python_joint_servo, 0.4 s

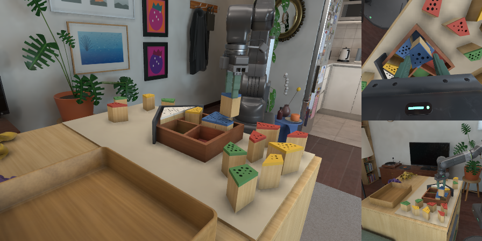R joints -4 19 88 0 73 -117, 484 -39 189, 0 0 -100, 86 51 0, 50. Torso joints 433. Base. Camera 1226 74 354, -87 -34 -35, -37 93 2
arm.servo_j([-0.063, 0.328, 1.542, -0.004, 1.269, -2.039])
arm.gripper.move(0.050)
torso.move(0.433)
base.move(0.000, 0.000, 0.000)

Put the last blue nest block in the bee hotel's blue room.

arm.servo_j([-0.084, 0.299, 1.595, 0.005, 1.247, -2.108])
arm.gripper.move(0.040)
